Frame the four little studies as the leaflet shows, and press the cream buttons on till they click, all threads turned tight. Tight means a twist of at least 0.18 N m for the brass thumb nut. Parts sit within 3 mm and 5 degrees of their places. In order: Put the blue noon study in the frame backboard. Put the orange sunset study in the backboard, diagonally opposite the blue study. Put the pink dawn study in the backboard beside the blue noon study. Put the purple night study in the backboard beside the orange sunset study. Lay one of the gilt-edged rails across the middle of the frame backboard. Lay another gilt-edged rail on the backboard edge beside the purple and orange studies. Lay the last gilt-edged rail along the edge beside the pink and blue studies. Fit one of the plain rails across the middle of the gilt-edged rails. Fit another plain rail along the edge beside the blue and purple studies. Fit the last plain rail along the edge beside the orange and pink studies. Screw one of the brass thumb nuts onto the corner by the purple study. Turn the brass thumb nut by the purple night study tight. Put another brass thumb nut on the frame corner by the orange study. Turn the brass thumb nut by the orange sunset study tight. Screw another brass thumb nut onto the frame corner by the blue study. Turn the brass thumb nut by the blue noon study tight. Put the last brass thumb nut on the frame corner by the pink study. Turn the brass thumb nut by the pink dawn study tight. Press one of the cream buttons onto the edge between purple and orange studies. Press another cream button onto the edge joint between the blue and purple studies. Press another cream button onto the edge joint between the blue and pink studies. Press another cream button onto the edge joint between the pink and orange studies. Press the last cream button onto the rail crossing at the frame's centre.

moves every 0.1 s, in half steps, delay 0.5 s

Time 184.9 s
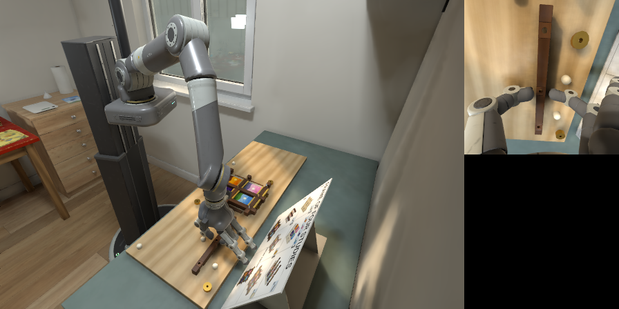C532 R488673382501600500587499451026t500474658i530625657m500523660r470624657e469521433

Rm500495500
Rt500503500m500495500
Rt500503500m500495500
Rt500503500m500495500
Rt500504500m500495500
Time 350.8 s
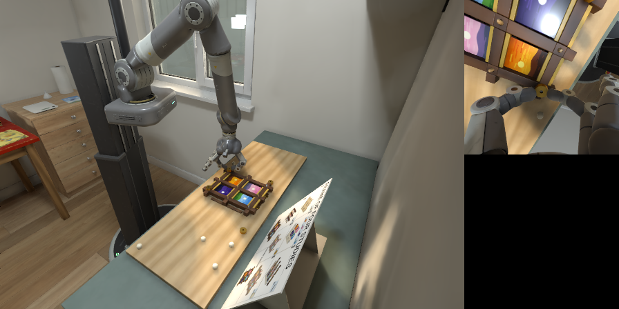C532 R498667480501600500403500523018t500478658i530611668m500519660r470612667e476503461

Ri500514491r500514490
Ri500514490r500514490
Ri500513490r500512491
Ri500511491r500509492
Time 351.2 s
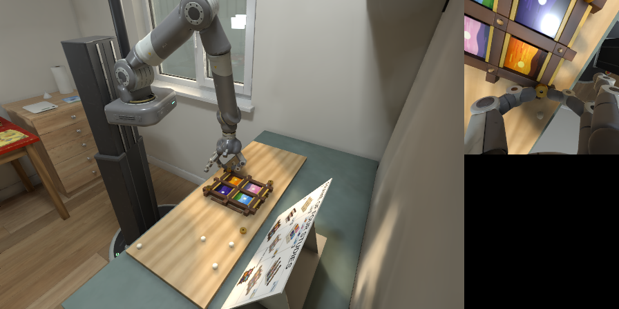C532 R498667480501600500403500523018t500478658i530603673m500519660r470605671e476503461

hold
Rr500504496
hold
hold
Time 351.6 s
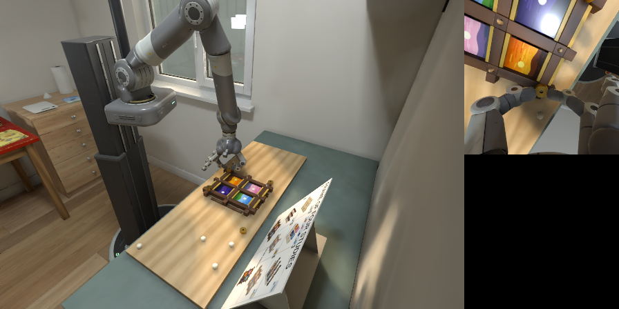C532 R498667480501600500403500523018t500478658i530617663m500519660r470620661e476503461

hold
R500500500500526500500
R500500500500558500500
R500500500500582500500
R500500500500596500500
R500502500500604500500
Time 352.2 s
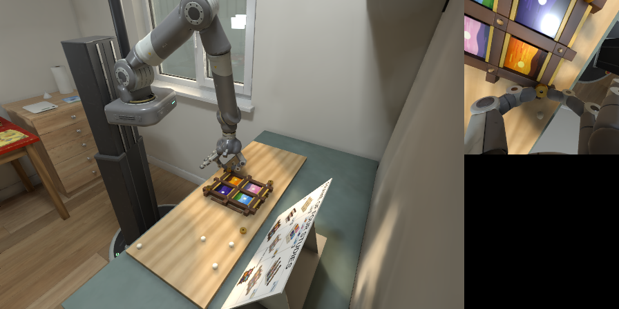C532 R498667480501600500403500523018t500478658i530626656m500519660r470625657e476503461

R500502500500608500500
R500502500501608502500
R502502499501608502500
R502502499500608500500
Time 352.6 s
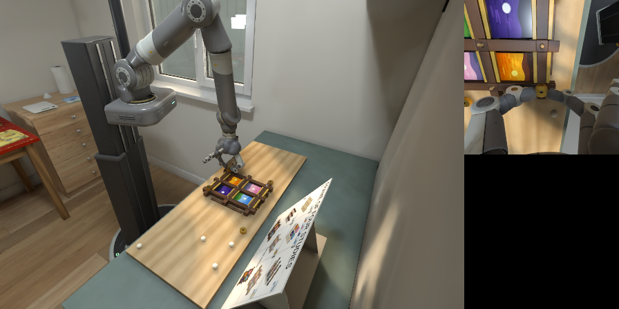C532 R498667480501600500424500565018t500478658i530626656m500519660r470625657e477502465

R500502500500608500500
R500502500500608500500
R500502497500606500500
R499502498500608500500
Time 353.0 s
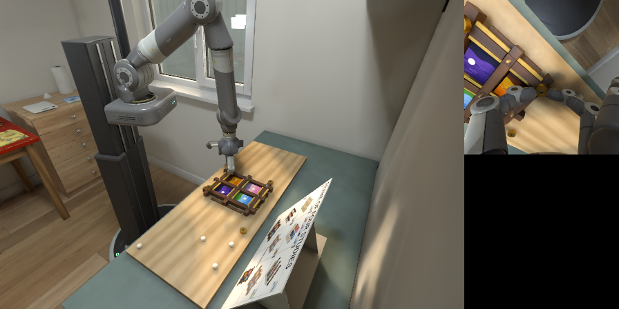C532 R498667480500600500497500600018t500479658i530626656m500520660r470625657e478501473

R499502498500608500500
R499502498500608500500
R499502498500608500500
R499502498500608500500
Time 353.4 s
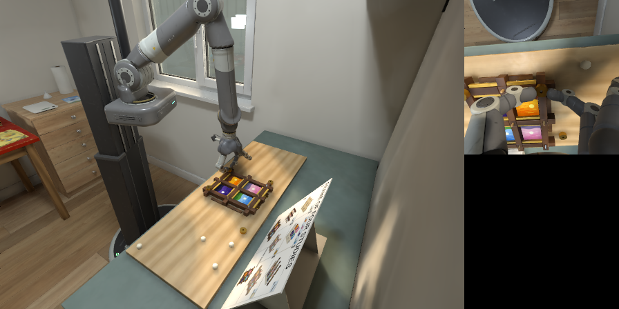C532 R498667480500600500572500570018t500478658i530626656m500520660r470625657e479501478

R499502498500606500500
R499502498500606500500
R499502498500608500500
R499504498500608500500
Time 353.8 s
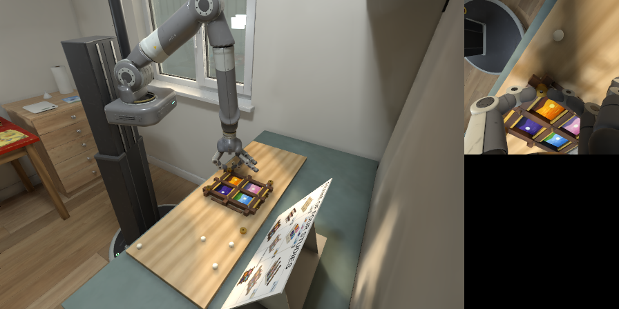C532 R498667480500600499600500493018t500478658i530626656m500519660r470625657e480501482

R497504500500608500500
R497504500500608500500
R497504500500608500500
R498504501500606500500
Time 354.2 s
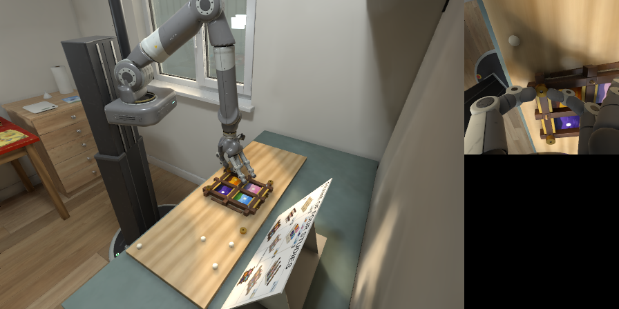C532 R499667480500600500562500422018t500478658i530626656m500519660r470625657e480501485

R498504501500606500500
R498504501501608502500
R498504501501608502500e506510540
R498504501498608501500
